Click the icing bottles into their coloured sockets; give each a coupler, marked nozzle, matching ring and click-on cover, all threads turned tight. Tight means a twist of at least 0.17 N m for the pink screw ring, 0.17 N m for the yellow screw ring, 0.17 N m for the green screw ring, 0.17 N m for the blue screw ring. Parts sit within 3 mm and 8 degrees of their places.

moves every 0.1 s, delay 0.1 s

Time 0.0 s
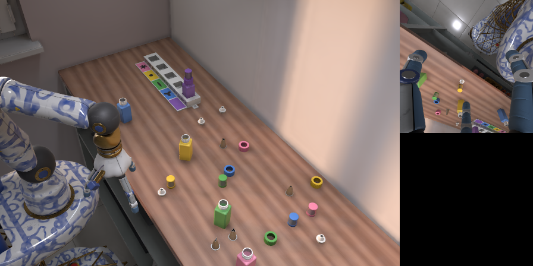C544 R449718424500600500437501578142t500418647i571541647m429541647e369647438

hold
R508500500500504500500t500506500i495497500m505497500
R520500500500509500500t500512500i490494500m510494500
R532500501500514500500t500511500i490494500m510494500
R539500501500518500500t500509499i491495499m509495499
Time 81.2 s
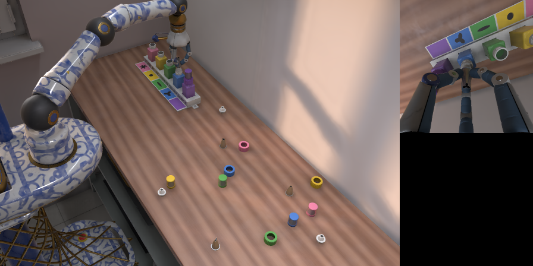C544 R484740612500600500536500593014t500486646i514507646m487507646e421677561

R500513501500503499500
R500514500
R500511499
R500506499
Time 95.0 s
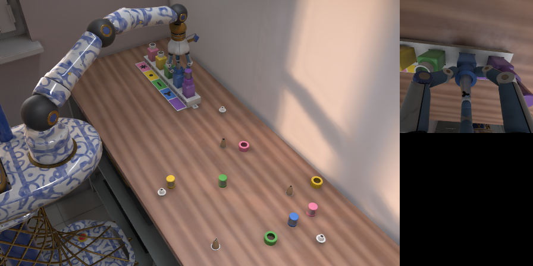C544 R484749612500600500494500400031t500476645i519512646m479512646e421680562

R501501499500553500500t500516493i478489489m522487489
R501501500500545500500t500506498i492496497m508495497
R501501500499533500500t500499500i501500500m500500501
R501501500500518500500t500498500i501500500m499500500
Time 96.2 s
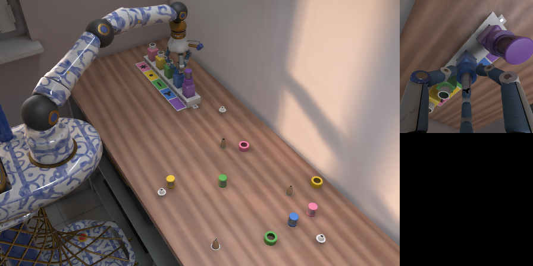C544 R485745612500600500435500424039t500472646i523514646m476514646e420679562

R500499500501446500500t500498501m499501501
R499500500501444500500i502501500e502498499
R499500500501445500500
R500500500501444500500t500499500i501500500m499500500
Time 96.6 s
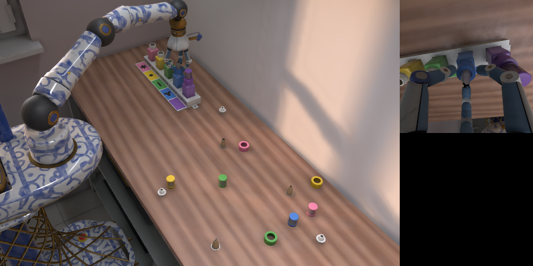C544 R484744612500600500496500400043t500471646i525515646m475515647e421678561

R501499500500444500500i501500500
R501499500500444500500
R500500500501444500500
R500500500501444500500
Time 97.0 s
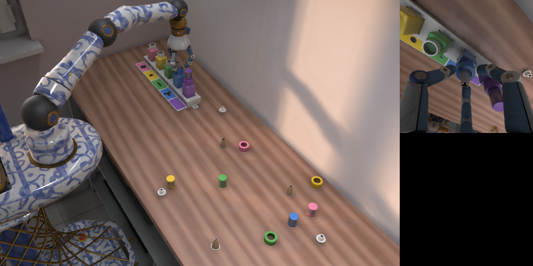C544 R485744612500600499569500428044t500470646i526515646m474515647e423678559

R499500499501444500500
R499500500501444500500
R500499500501444500500
R500499500501444500500e502499498
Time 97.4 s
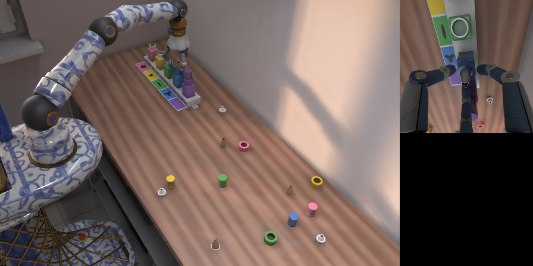C544 R484745612500600500600500500044t500470646i526515646m474515647e424676558

R500500500501444500500
R499500500500445500500
R500500499500444500500
R500501499501447500500t500502500i498499500m502499500
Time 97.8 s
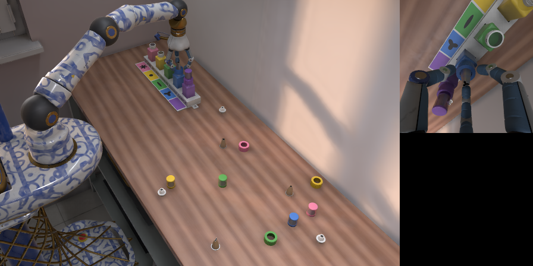C544 R484744612500600500569500572044t500470646i526515646m474515647e426675556

R500507500501459500500t500504500i496498500m504498500
R500513500500473500500t500504500m504498500
R500511500500487500500t500504500i496498500m504498500
Rt500504500i501500500m504498500
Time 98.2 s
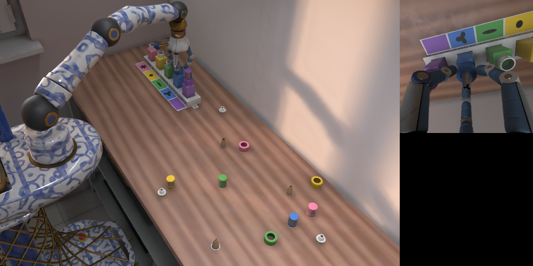C544 R485747612500600500516500599038t500473646i523514646m476514647e427675555

Rt500499500i501500500m504498500
R500501500500500500500t500504499i494496498m506496498
Rt500512495i482489492m516490492
Rt500519492i476486487m522487487
R500500500500502500500t500516493i479487489m520488489
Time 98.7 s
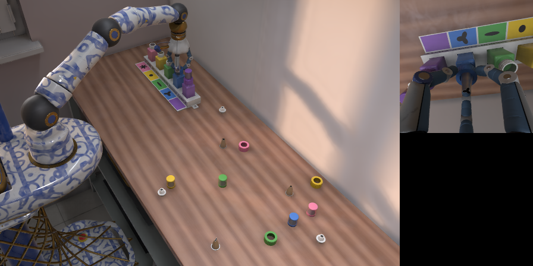C544 R484748612500600500512500599034t500475646i522513646m479512646e427675555

R500500500500512500500m520489489
R500500500500524500500
R500500500499537500500m519489490
R500500500499547500500
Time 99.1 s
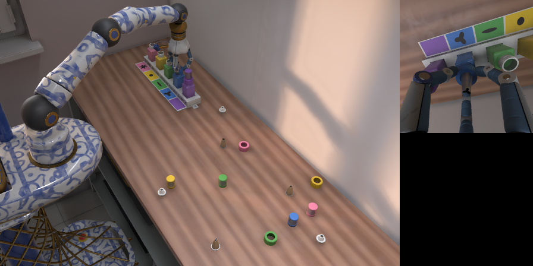C544 R484749612500600500529500596033t500475646i521513646m480512646e427675556

R500500500499552500500t500517493i479487489m520488489
R500500500500553500500t500519491i476485486m523487486
R500500500499553500500t500522489i474484484m526486484
R500500500499553500500t500523489i473483483m527485483e493503506
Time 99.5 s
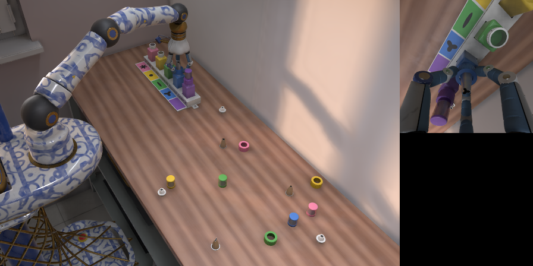C544 R484749612500600500589500545032t500475646i521513646m480511646e425676557

R500500501499553500500
R500500501499553499500
R500500501499553500500
R500500501500553500500
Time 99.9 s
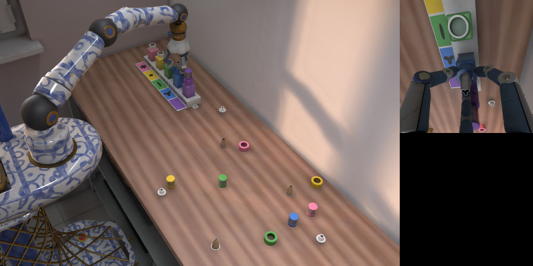C544 R484749612500600500598500479032t500475646i521513646m480511646e423677559

R501500501500553500500
R501500501499553500500
R501500501499552500500
R501500501499553500500
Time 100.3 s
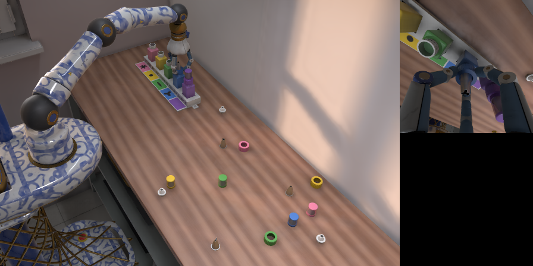C544 R484749612499600500556500417032t500476646i520513645m480511646e422678561

R501500501499553500500i475481484
R502500501499553500500e496507504
R502500500499553500500
R502500500499552500500t500517492i480485489m521488488
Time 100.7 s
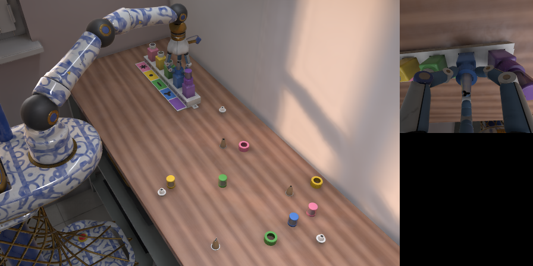C544 R484749612499600500483500401032t500476646i520513645m480512646e421680562

R502500500499544500500t500506498i493495497m507495497
R502500500500533500500t500499500i500501500m499500500
R501500500500518500500t500498500i501500500m499500500
R501500499t500498500i501500500m499500500
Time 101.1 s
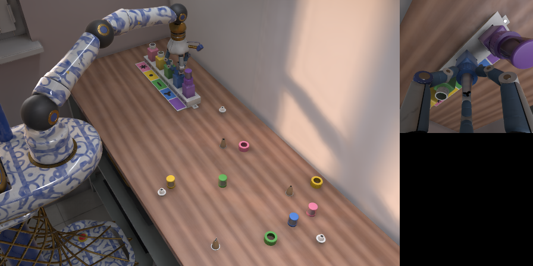C544 R484749612500600500429500430035t500475646i522514646m479513646e420681563

Rt500498500i501500500m499500500
Rt500498500i502501500
R501499500500499500500m499500499
R500492500500494500500i501500500
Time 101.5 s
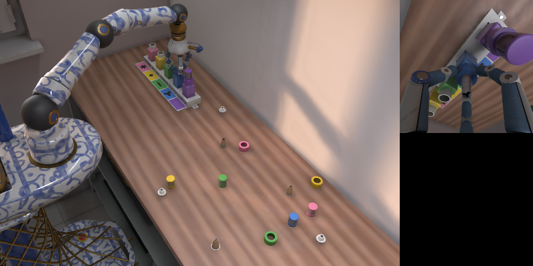C544 R484749612500600500424500434040t500472646i523515646m476514647e420681563

R500486500500486500500
R500488500500470500500
R500496500501454500500t500499500i501500500m499501500
R500500500501446500500
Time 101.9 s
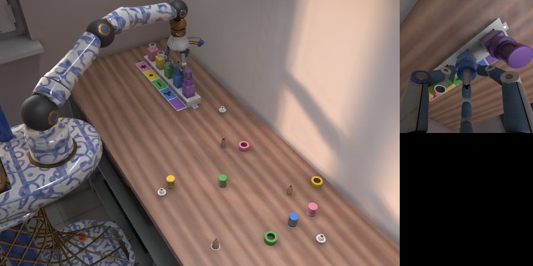C544 R484745612500600500448500414041t500472646i524515646m476514646e421680562

R500500499501446500500t500498501m498501501
R500499500501446500500i501500501e501499498
R500499500501445500500i501500500
R499500500501445499500
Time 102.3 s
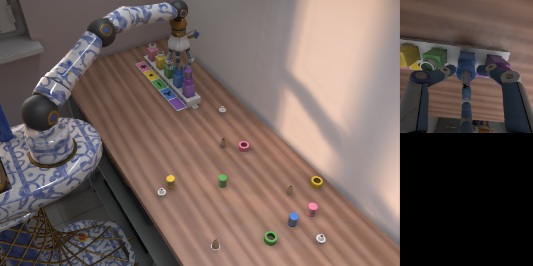C544 R484745612499600500534500406044t500470647i526515647m474515647e422678561

R500500499501446499500
R500499499501445500500
R500500500500445500500
R500500500500444500500
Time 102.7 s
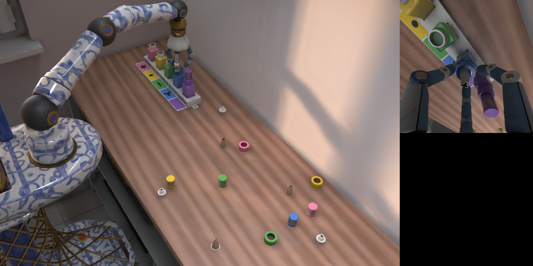C544 R484745612500600500586500450045t500470647i526515646m474515647e423677559

R500499500501445500500
R500499500501445500500
R500500500501446500500
R500500500500446500500
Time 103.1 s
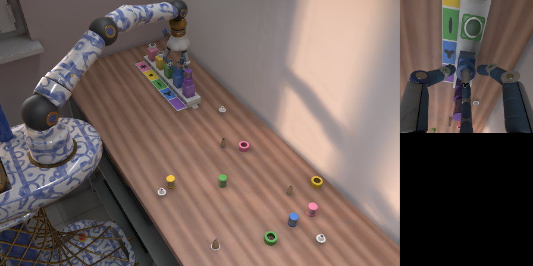C544 R484745612500600500596500527045t500470647i526515646m474515647e424676558

R500500500500445500500
R500499499501445500500e502498498
R500500499501446500500
R499500500501444500500
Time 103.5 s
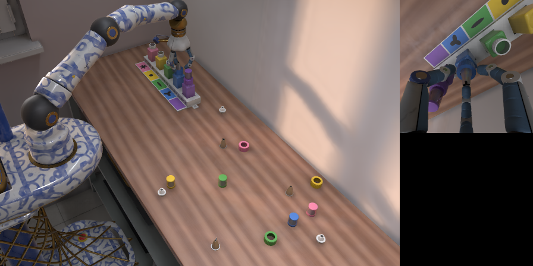C544 R485745612500600500549500587045t500470647i526515646m474515647e426675556

R500501500501447500500t500504500i499499501m503498500
R500507500500459500500t500506500i497498501m505497500
R500513500500474500500t500506500i496498500
R500511500500487500500t500506500i495497500m505497500
